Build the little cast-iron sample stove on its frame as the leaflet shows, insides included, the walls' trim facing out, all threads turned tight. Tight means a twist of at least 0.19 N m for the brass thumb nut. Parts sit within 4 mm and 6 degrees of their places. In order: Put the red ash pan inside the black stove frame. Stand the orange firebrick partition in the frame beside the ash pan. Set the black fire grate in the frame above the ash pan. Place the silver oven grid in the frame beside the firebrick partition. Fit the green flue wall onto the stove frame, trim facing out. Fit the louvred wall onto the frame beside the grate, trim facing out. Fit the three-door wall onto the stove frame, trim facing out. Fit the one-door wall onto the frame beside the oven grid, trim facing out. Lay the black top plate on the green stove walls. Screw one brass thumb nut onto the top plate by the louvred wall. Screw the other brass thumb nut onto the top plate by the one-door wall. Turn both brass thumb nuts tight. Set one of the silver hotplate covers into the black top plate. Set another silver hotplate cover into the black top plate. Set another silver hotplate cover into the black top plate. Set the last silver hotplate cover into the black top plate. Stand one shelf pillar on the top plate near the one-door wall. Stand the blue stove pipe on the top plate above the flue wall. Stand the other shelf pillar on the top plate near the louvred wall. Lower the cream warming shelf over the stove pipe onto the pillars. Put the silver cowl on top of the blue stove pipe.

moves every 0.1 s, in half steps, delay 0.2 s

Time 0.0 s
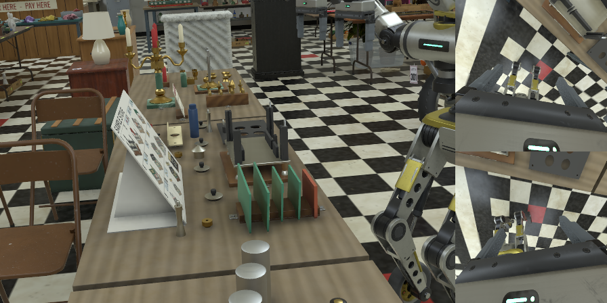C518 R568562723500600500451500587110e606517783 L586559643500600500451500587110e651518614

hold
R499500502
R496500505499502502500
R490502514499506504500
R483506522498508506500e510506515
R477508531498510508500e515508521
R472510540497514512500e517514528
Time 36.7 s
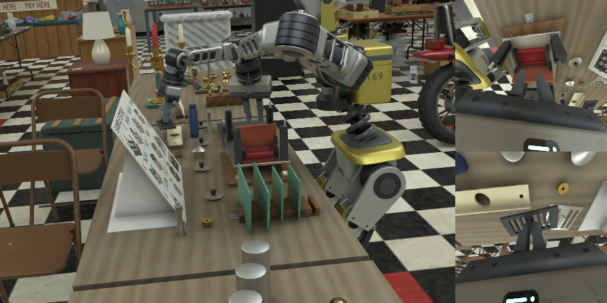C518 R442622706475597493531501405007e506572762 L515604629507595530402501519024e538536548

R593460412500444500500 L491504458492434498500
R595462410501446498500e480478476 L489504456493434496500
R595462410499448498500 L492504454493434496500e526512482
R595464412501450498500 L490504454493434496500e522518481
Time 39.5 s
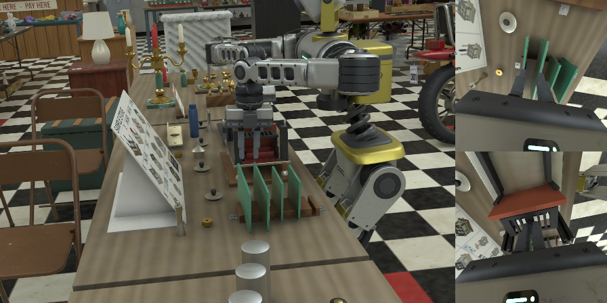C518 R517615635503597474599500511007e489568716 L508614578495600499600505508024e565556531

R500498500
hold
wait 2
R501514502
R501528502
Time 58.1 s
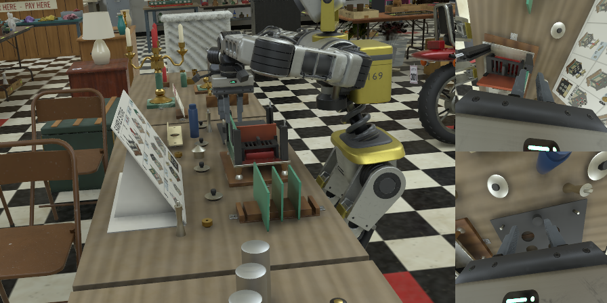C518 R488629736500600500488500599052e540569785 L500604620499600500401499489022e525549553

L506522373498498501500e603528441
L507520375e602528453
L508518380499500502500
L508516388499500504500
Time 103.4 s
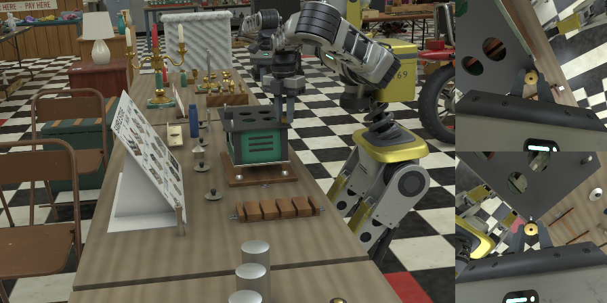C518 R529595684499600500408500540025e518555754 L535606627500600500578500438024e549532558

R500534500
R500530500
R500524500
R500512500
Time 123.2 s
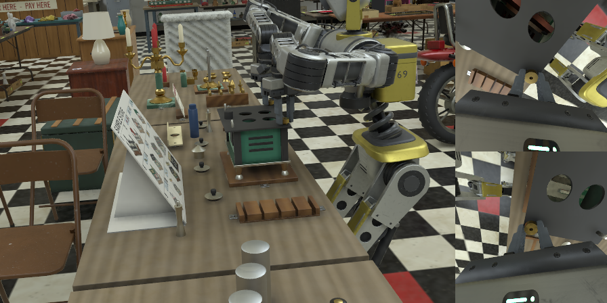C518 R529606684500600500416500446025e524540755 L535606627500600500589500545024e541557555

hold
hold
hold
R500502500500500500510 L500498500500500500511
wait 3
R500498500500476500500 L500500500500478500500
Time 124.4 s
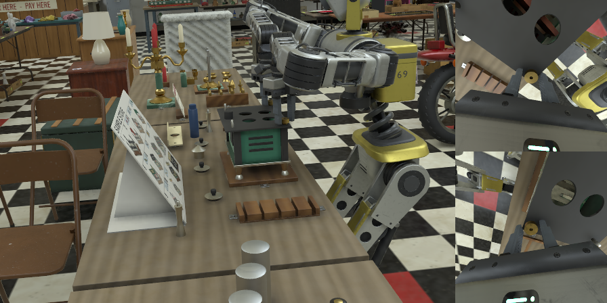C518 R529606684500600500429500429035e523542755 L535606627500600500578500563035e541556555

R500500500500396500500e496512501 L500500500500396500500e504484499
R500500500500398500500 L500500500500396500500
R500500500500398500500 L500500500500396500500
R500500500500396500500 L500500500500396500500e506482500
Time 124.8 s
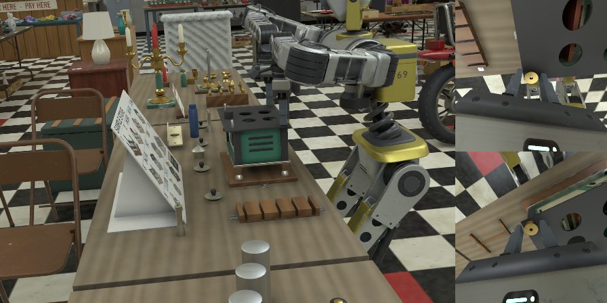C518 R529606684501600500498500400035e522545756 L535606627500600500512500599035e542553555

R500500500500396500500 L500500500500394500500
R500500500500396500500e496514501 L500500500500394500500
R500500500498396499500 L500500500500396500500
R500500500498396499500e499508502 L500500500500396500500
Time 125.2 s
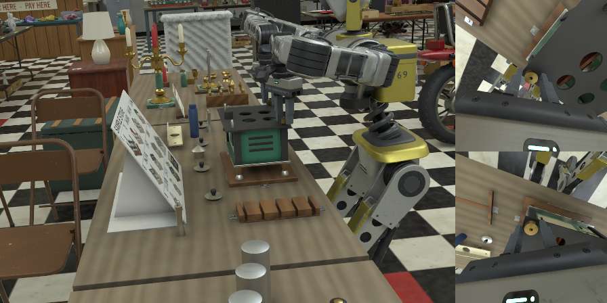C518 R529606684500600500568500427035e520549756 L535606627500600500439500579035e543549555

R500500500500396500500 L500500500500396500500
R500500500499398502500 L500500500500396500500e505480504
R500500500500398500500 L500500500500396500500
R500500500500396500500 L500500500498396499500
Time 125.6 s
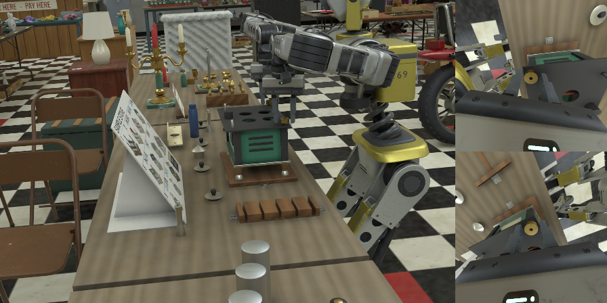C518 R529606684501600500600499495035e520551756 L535606627500600500401500513035e544547555

R500500500500396500500 L500500500498396499500
R500502500500396500500 L500500500500396500500e507480504
R500500500500396500500 L502500501500396500500
R500500500500396500500e498508499 L500500500500396500500
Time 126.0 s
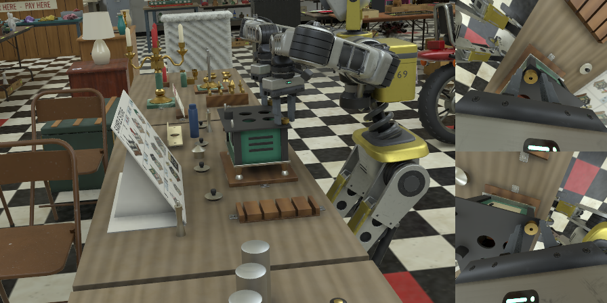C518 R529606684500600500576500566035e519555756 L535606627501600500420500440035e545543556

R500500500500396500500 L500500500500396500500
R500500500500398500500 L500500500500396500500
R500500500500398500500 L500500500498396499500e506478508
R500500500500396500500 L500498500498396499500
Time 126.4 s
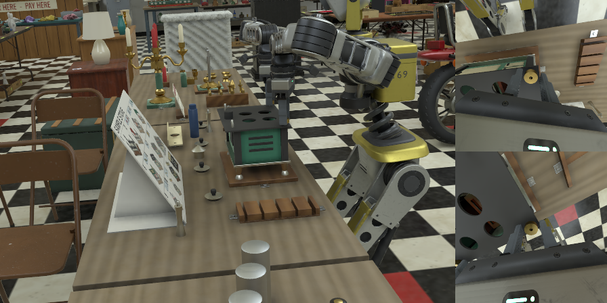C518 R529606684501600500508500600035e518558755 L535606627500600501484501401035e546539556

R500500500500396500500e498508499 L500498500500396500500
R500500500500396500500 L500500500500396500500
R500500500500396500500 L500500500500396500500e509472511
R500500500500420500500 L500500500500418500500
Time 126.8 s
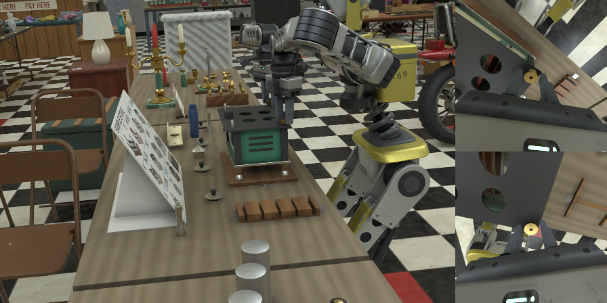C518 R529606684501600500437500577035e518561755 L535606627500600500558500418035e548535558

R500500500500460500500 L500500500498460499500
L500500500498490499500
hold
R500500500500502500465 L500500500500500500465
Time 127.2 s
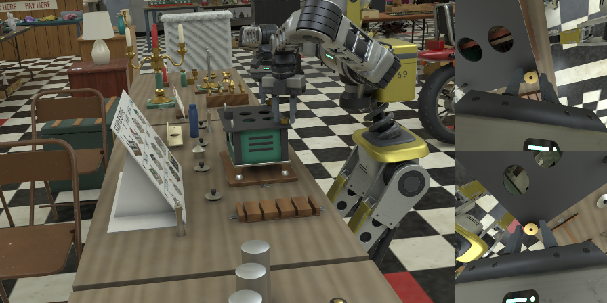C518 R529606684501600500405501532035e517562754 L535606627501600500592500462035e549531559

hold
hold
hold
R500500500500522500500 L500500500502524501500
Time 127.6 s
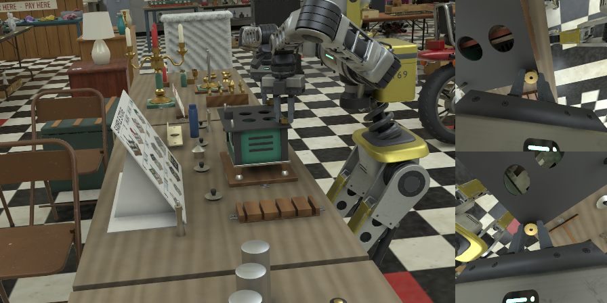C518 R529606684501600500405501532024e517562754 L535606627501600500593499463024e549531559

R500500500500564500500 L500500500502566501500
R500500500500594500500e503486503 L500500500500594500500
R500500500500602500500 L500500500500602500500
R500500500500602500500 L500500500500604500500
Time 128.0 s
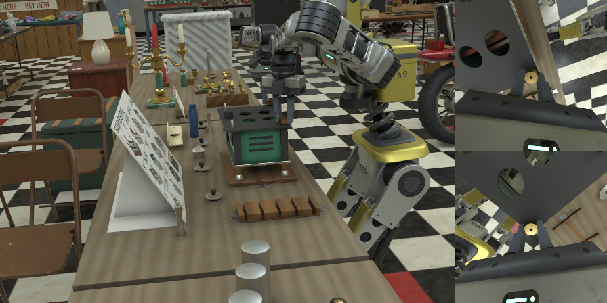C518 R529606684501600500414501552024e517562755 L535606627501600500582500443024e549532559

R500500500500604500500 L500500500500604500500e493518494
R500500500500604500500 L500500500500604500500
R500500500500604500500e504482501 L500500500500604500500
R500500500500604500500 L500500500502604501500
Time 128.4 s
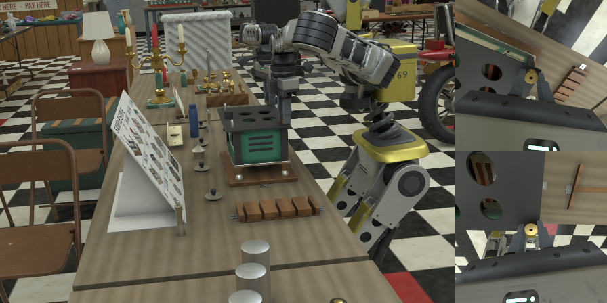C518 R529606684501600500474500596024e518559755 L535606627500600500520500402024e547537557

R500500500500604500500 L500500500502604501500e497516495
R500500500500604500500 L500500500500606500500
R500500500500604500500 L500500500501606498500
R500500500500604500500e504482499 L500500500501604498500
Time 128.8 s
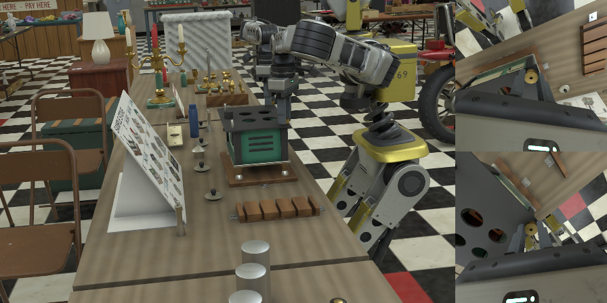C518 R529606684500600500548500588024e519556756 L535606627500600500446500416024e545541556

R500500500500604500500 L500500500500604500500
R500500500500602500500 L500500500500604500500e497512497
R500500500500602500500 L500500500500604500500
R500500500501604498500 L500500500500604500500
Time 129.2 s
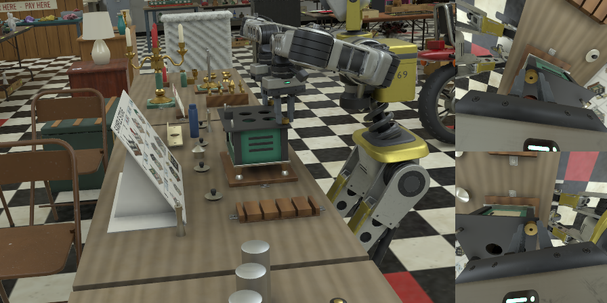C518 R529606684500600500592500538024e520553756 L535606627500600500405500469024e544545556

R500500500501604498500e504482501 L500500500501604498500e497514497
R500500500500604500500 L500500500501604498500
R500500500500604500500 L500500500500604500500
R500498500500604500500 L500500500500606500500
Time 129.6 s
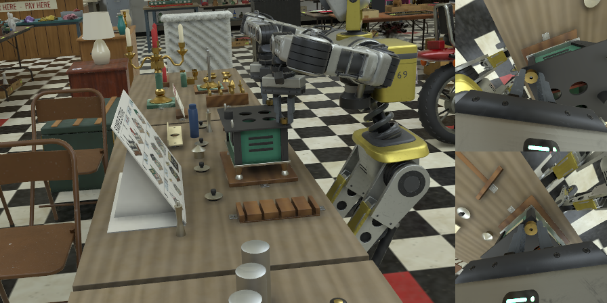C518 R529607684500600500589500455024e520550756 L535606627500600500415500553024e543548555

R500498500500604500500e506482500 L500500500500606500500e496512499
R500498500500604500500 L500500500500604500500
R500498500500604500500 L500500500500604500500
R500498500500604500500 L500500500500604500500e496514499
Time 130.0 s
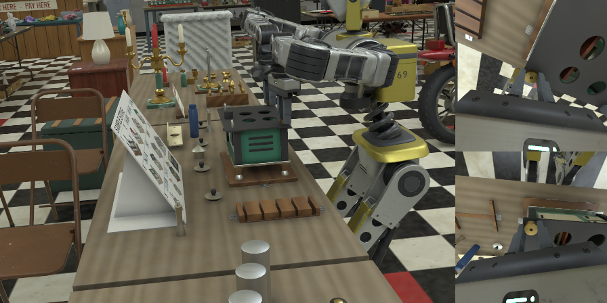C518 R529607684500600500532500405024e521547756 L535606627500600500477500597024e542552555

R500498500500604500500 L500500500500604500500
R500498500500602500500e509476498 L500500500500604500500
R500498500500602500500 L500500500500606500500e498510499
R500498500500582500500 L500500500500582500500
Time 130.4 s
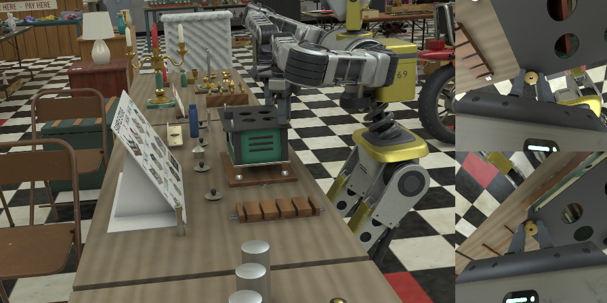C518 R529607684500600500457500410024e522544756 L535606627500600500551500586024e541555555

R500498500500540500500 L500500500500540500500
R500498500500510500500
hold
hold
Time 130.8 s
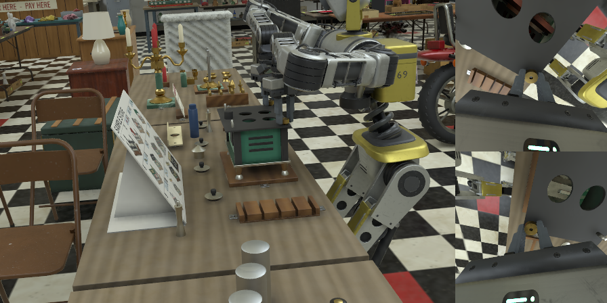C518 R529607684500600500416500446024e523540755 L535606627500600500589500545024e541557555

hold
hold
R500496500
hold
hold
R500496500500500500511 L500500500500500500511
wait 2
L500500500
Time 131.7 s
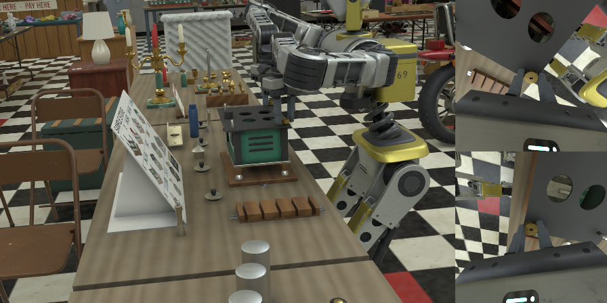C518 R529607684500600500416500446029e523540755 L535606627500600500589500545035e541557555

R500502500500478500500 L500500500501478498500
R500500500500436500500 L500500500500436500500
R500500500500406500500 L500500500500406500500
R499500502500398500500 L500500500500396500500e504484499
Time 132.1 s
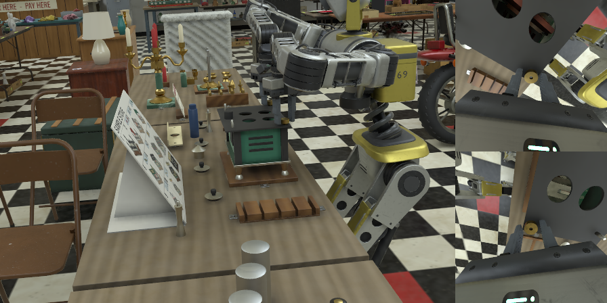C518 R529606684500600500419500441035e523541755 L535606627500600500586500550035e541557555

R500502500500398500500 L500500500500396500500
R500500500500396500500 L500498500500396500500
R500500500500396500500e496512501 L500500500500396500500e506484500
R500500500500396500500 L500500500500396500500
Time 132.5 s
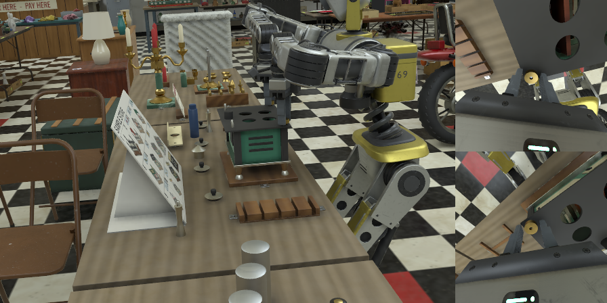C518 R529606684500600500478500402035e522545756 L535606627500600500531500595035e542554555

R500500500500396500500 L500500500500396500500
R500500500500396500500 L500500500500396500500e506480502
R500500500500398500500 L500500500500396500500
R500500500500398500500e497510503 L500498500500396500500
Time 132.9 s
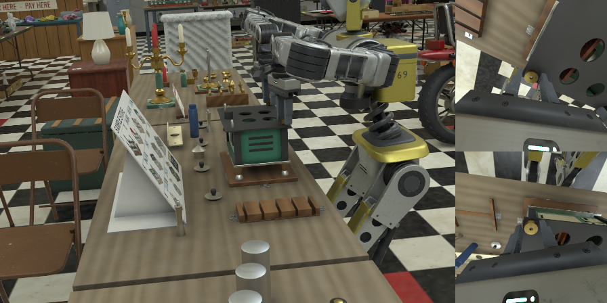C518 R529606684501600500553500415035e521548756 L535606627500600500455500590035e542551555

R500500500500396500500 L500500500500396500500
R500500500500396500500 L500500500500394500500
R500500500500396500500 L500500500500396500500
R500500500500396500500e498512501 L500500500500396500500e506480502
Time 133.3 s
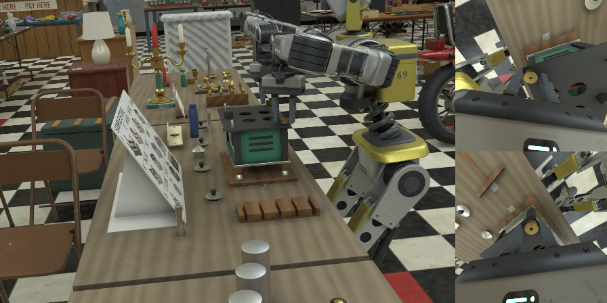C518 R529606684500600500597500475035e520551756 L535606627500600500406500533035e544547555

R500500500500396500500 L500500500500396500500
R500500500500396500500 L500500500500396500500
R500500500500396500500 L500500500500396500500e507478504
R500500500500398500500 L500500500500396500500
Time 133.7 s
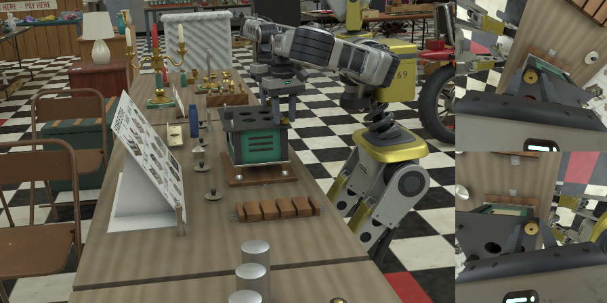C518 R529606684500600500591500542035e519554756 L535606627500600500406500466035e545544556

R502500501500398500500e498508499 L502500501498396499500
R500500500500396500500 L500500500498396499500
R500500500500396500500 L500498500500396500500
R500500500500396500500 L500500500500396500500
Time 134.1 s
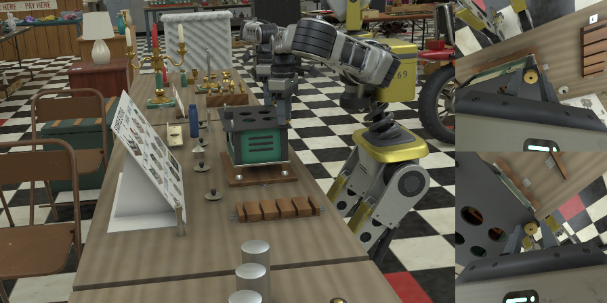C518 R529606684500600500528500596035e518557755 L535606627500600500465500406035e546540556

R500500500500396500500e498510499 L500500500500396500500e509478507
R500500500500396500500 L500500500500394500500
R500500500500398500500 L500500500500394500500
R500502500500398500500 L500500500500396500500
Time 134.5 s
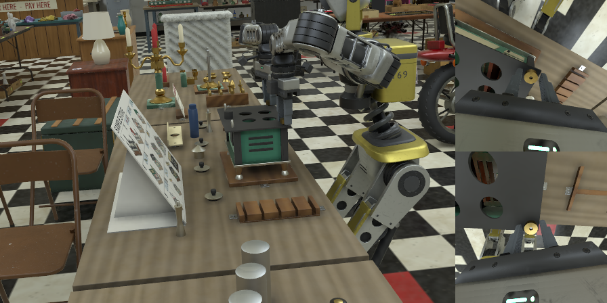C518 R529606684500600500453500588035e518560755 L535606627501600500541500409035e547536557

R500500500500420500500e499506498 L500500500500420500500
R500500500500460500500 L500500500498460499500
hold
hold
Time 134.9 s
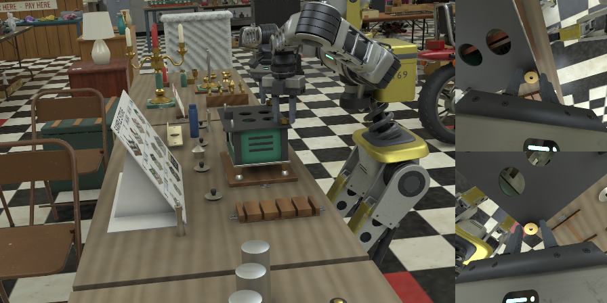C518 R529606684501600500407501537035e517563755 L535606627500600500591500458035e549532558

R500500500500500500465 L500500500500502500465
hold
hold
hold
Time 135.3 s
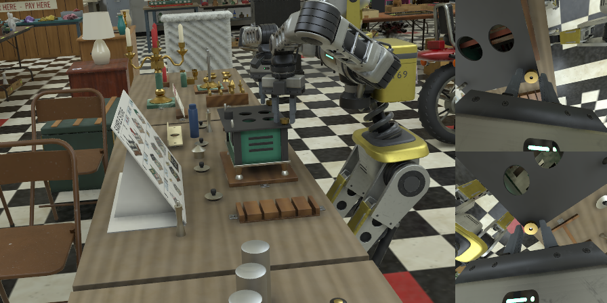C518 R529606684500600500405500532035e517562755 L535606627500600500593499462030e549532559

R500500500500524500500 L500500500502524501500
R500500500500566500500 L500500500502564501500e499508496
R500500500500594500500 L500500500500594500500
R500500500500604500500 L500500500500606500500
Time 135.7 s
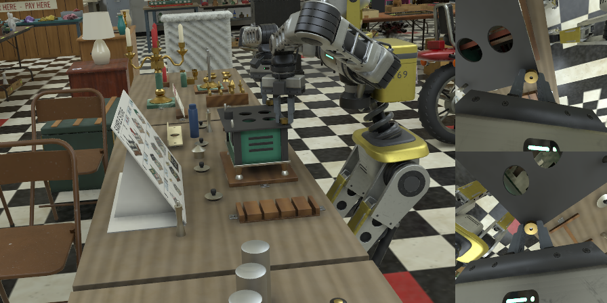C518 R529606684501600500408501538024e518562755 L535606627500600500590500456025e549532559

R500500500500606500500e504482501 L500500500500606500500
R500500500500606500500 L500500500500606500500
R500500500500604500500 L500500500500606500500e493518494
R500500500501604498500 L500500500500606500500
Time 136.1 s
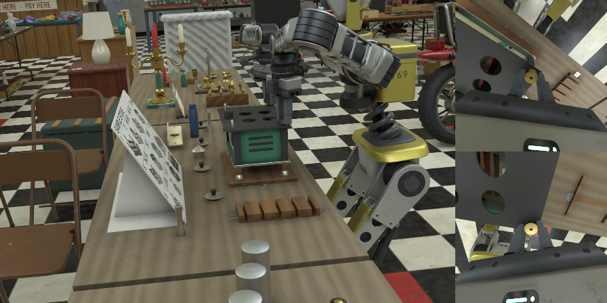C518 R529606684500600500457500590024e518560755 L535606627500600500537500407025e547536557

R500500500501606498500 L500500500500606500500
R500500500500606500500 L500500500500606500500e495516495
R500500500500606500500 L500500500500606500500
R500500500500606500500e504482499 L500498500501606498500
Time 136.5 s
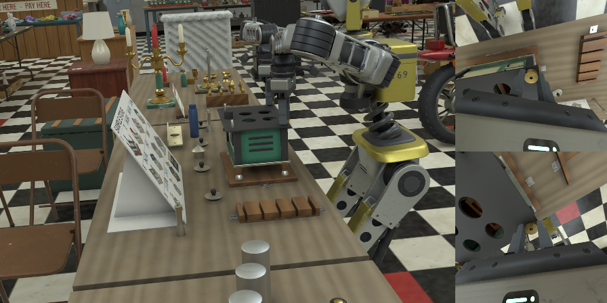C518 R529606684501600500533500594024e519557755 L535606627500600500460500408025e545541557

R500500500500606500500 L501498498501606498500
R500500500500606500500 L501498498502606499500e499516496
R500500500501604498500 L501498498501606498500
R500500500501604498500e504484499 L501498498500606500500
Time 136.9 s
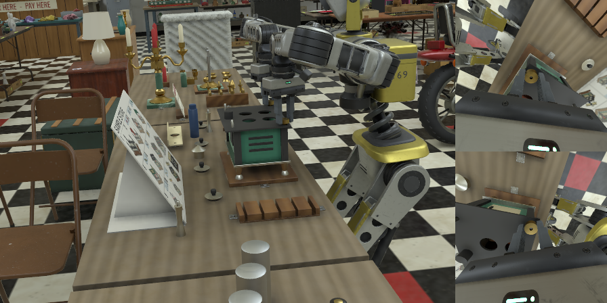C518 R529606684500600500590500543024e519554756 L535606627500600500407500464025e544545556

R500500500501606498500 L501498498500606500500
R500498500500606500500 L500498500500606500500e496512499
R500498500500606500500 L500498500500608500500
R500498500500606500500 L500498500500608500500
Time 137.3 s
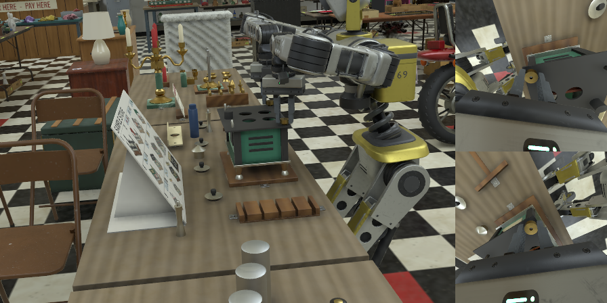C518 R529606684500600500595500468024e520551756 L535606627500600500409500540025e543548555

R500498500500606500500e506480500 L500498500500606500500e496514499
R500498500501606498500 L500498500500606500500
R500498500500608500500 L500498500501608498500
R500500500500608500500 L500500500501608498500e496514499
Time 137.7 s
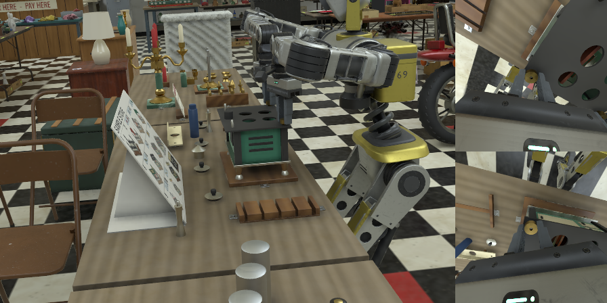C518 R529606684500600500553500415024e521548756 L535606627500600500455500589025e542551555

R500500500500606500500 L500500500500610500500
R500500500500608500500e507480498 L500500500500610500500
R500500500500586500500 L500500500500586500500
R500500500500544500500 L500500500500542500500
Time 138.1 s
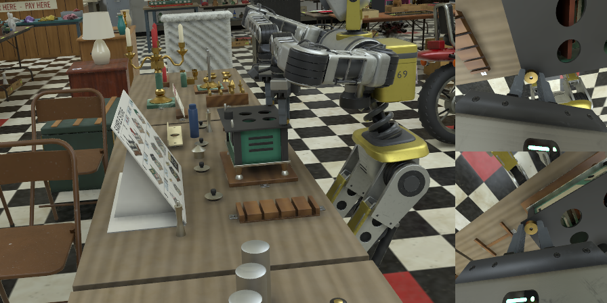C518 R529606684500600500469500405025e522545756 L535606627500600500540500592026e541555555

L501500498500514500500
hold
hold
hold
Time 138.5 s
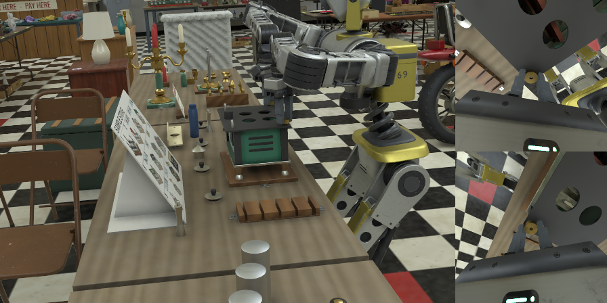C518 R529606684500600500436500423024e523542756 L535606627500600500571500570025e541557555

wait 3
R500502500500514500500
R500502500500526500500
R500502500500524500500
hold
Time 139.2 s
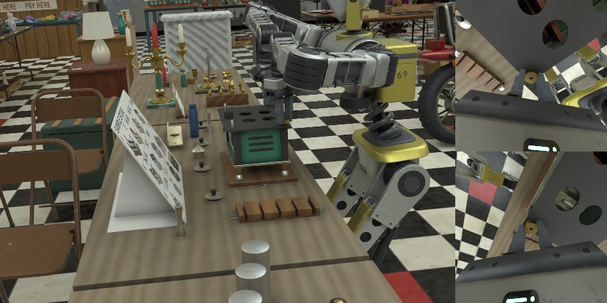C518 R529606684500600500435500424024e523542756 L535606627500600500571500570025e541557555

hold
R500500500501502498511 L501500498500502500511
hold
R500500500500502500500 L500500500
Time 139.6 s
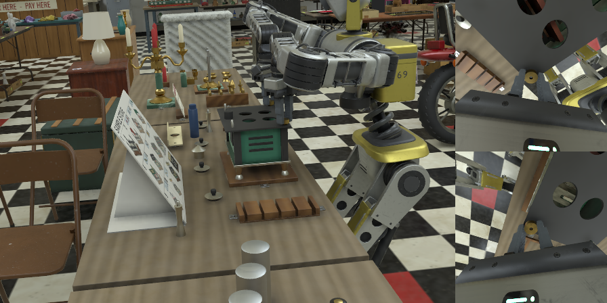C518 R529606684500600500427500431024e523542756 L535606627500600500572500570025e541557555

hold
hold
hold
L500500500500500500465
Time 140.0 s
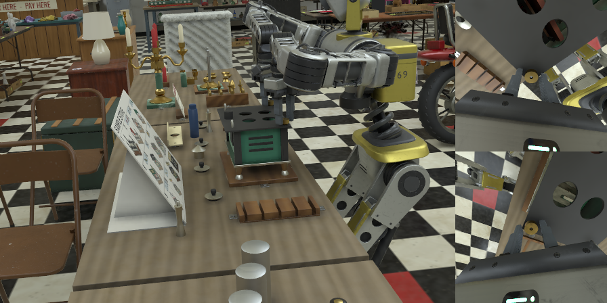C518 R529606684501600500426500432035e523542756 L535606627500600500572500569036e541557555

hold
hold
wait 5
L500500500500512500500
L500500500500532500500e500498500
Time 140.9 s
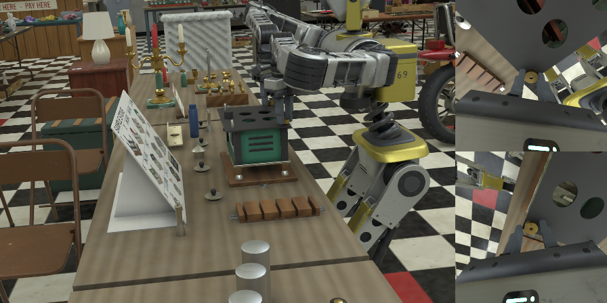C518 R529606684500600500426500432035e523542756 L535606627500600500572500569025e541557555

L500500500500538500500
L500500500500524500500
hold
hold
